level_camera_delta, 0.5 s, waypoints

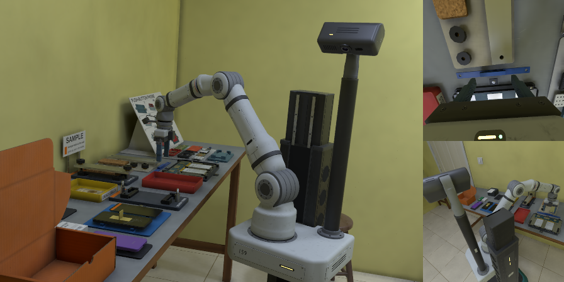R -177 451 1887, 0 100 0, 24 0 97, 80. Base. Camera 502, 1 19 98, 100 -7 0

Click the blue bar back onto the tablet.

R496510500500500500500 B500500500
